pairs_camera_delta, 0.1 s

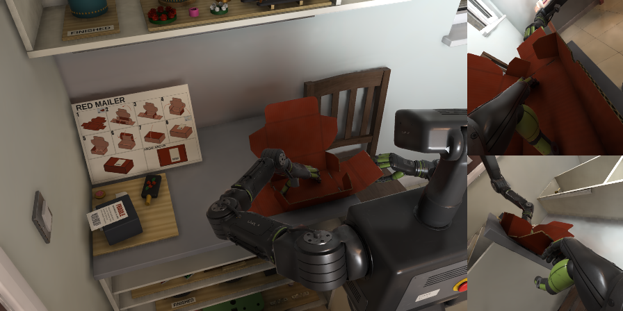R 518 73 1412, -75 39 53, -64 -63 -44, 38, tips 15 20 124, 21 73 125, 4 73 126, -13 74 122, -27 76 109. L 233 127 1378, 4 73 69, -89 33 -30, 96, tips 16 37 105, 22 -130 107, 5 -130 108, -13 -131 104, -31 -125 83. Base. Camera 1794, -3 -75 -66

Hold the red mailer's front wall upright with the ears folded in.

R: position x=-10 y=-17 z=-19 rotation rx=-0.7 ry=-1.7 rz=-3.3 grip=+1 thumb thumb_x=+0 thumb_y=+0 thumb_z=+0 index index_x=+0 index_y=+1 index_z=+0 middle middle_x=-1 middle_y=+0 middle_z=+0 ring ring_x=+0 ring_y=+0 ring_z=+0 | L: position x=-1 y=+10 z=+4 rotation rx=-1.3 ry=-0.8 rz=+1.2 thumb thumb_x=+1 thumb_y=-3 thumb_z=+3 index index_x=-1 index_y=+1 index_z=+1 middle middle_x=+1 middle_y=+9 middle_z=+5 ring ring_x=+0 ring_y=+0 ring_z=-1 little little_x=+0 little_y=+0 little_z=+0 | base forward=+0 left=+0 turn_left=+0.0
